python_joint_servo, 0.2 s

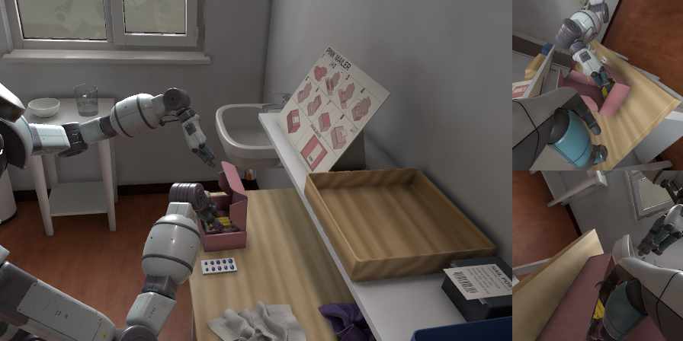R joints 79 12 -56 104 35 -67 -36, 728 208 814, 61 1 -79, -2 100 0, 21, tips 21 32 153, 22 92 154, 9 56 79. L joints 56 58 -3 102 91 -76 -83, 733 441 917, 57 2 -82, -4 100 0, 10, tips 22 -37 153, 24 -79 155, 9 -55 93. Torso joints 346. Base. Camera 512 -977 1746, 23 83 -51, 97 -22 8
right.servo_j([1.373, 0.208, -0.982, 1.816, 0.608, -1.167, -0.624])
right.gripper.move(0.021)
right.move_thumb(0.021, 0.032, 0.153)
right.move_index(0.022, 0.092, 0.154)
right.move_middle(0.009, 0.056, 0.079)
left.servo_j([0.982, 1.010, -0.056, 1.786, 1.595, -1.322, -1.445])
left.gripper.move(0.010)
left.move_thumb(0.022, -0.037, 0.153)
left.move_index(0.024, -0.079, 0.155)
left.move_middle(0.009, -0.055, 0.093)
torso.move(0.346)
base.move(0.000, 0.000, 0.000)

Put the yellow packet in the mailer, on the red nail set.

right.servo_j([1.373, 0.208, -0.982, 1.815, 0.609, -1.166, -0.625])
right.gripper.move(0.006)
right.move_thumb(0.021, 0.038, 0.152)
right.move_index(0.022, 0.087, 0.154)
left.servo_j([0.981, 1.010, -0.056, 1.785, 1.595, -1.322, -1.446])
left.gripper.move(0.009)
left.move_middle(0.009, -0.054, 0.092)
